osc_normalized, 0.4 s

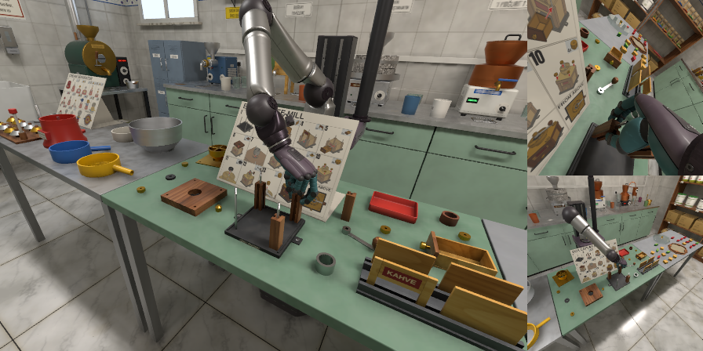R 495 123 93, 0 0 -100, 4 100 0, 19, tips 15 29 124, 24 62 125, 6 63 125, -10 43 56, -22 42 51. Base. Camera 1013 303 419, -78 -43 -45, -50 86 4

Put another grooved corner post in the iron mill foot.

[-0.001, 0.002, -0.018, 0.020, 0.019, -0.001, 0.90, -0.009, -0.070, 0.018, 0.008, 0.043, 0.014, 0.003, 0.033, 0.016, 0.000, 0.000, 0.000, 0.000, 0.000, 0.000, 0.000, 0.000, 0.000]
